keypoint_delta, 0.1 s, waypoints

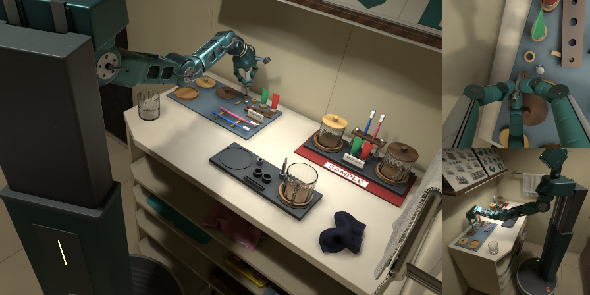R 166 730 1324, 23 96 17, -77 28 -57, 6, tips 0 -10 151, 11 7 151, -9 5 152. Base. Camera 821, 5 63 77, 100 -8 0

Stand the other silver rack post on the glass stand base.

R502472445496503489503499499t500511495i484491491m516491490 B500500499
